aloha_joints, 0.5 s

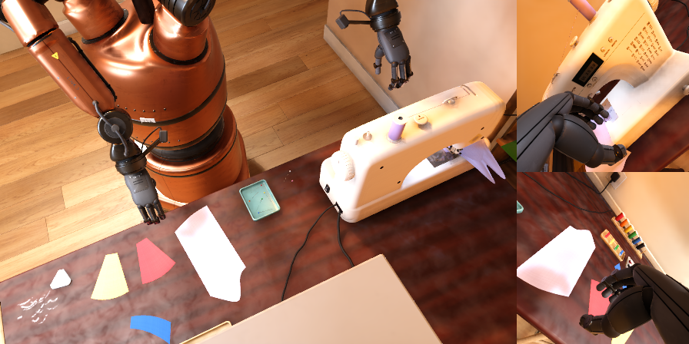R joints -36 70 5 89 -108 17 95, 451 246 835, 2 -1 -100, 75 67 1, 38, tips 13 14 104, 18 65 105, 3 65 106, -10 65 102. L joints -22 -28 -109 107 18 19 -73, 19 659 958, 0 1 -100, -67 -75 -1, 42, tips 12 -12 104, 18 -67 105, 3 -67 105, -10 -68 102. Torso joints 109. Camera 737 663 1635, -48 -24 -85, -35 93 -7
[-0.379, -0.480, -1.910, 1.872, 0.318, 0.329, -1.266, 0.52, 0.012, -0.012, 0.104, 0.018, -0.067, 0.105, 0.003, -0.067, 0.105, -0.010, -0.068, 0.102, -0.632, 1.222, 0.096, 1.558, -1.884, 0.303, 1.652, 0.47, 0.013, 0.014, 0.104, 0.018, 0.065, 0.105, 0.003, 0.065, 0.106, -0.010, 0.065, 0.102, 0.109]

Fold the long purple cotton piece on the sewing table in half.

[-0.717, -0.679, -2.274, 1.473, 0.202, 0.395, -1.117, 0.53, 0.012, -0.012, 0.104, 0.018, -0.067, 0.105, 0.003, -0.067, 0.105, -0.010, -0.068, 0.102, -0.706, 1.369, 0.103, 1.416, -1.849, 0.240, 1.541, 0.47, 0.013, 0.014, 0.104, 0.018, 0.065, 0.105, 0.003, 0.064, 0.105, -0.010, 0.065, 0.102, 0.108]
